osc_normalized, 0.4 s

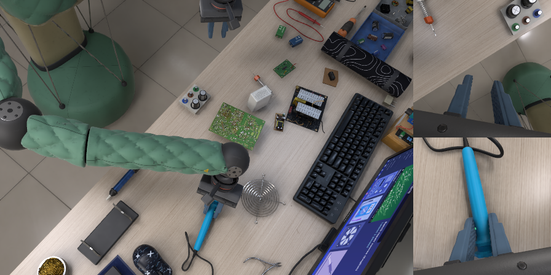R 1025 -162 18, 17 -42 -89, -93 -38 0, 19. L 686 196 181, -1 0 -100, -64 -77 1, 28. Base. Camera 1111 -373 1036, -23 33 -92, 72 69 7

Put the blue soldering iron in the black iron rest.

[-0.001, 0.004, 0.200, 0.000, 0.000, 0.000, 1.00, 0.003, -0.001, -0.002, 0.000, 0.000, 0.000, 0.49, 0.000, 0.000, 0.000]
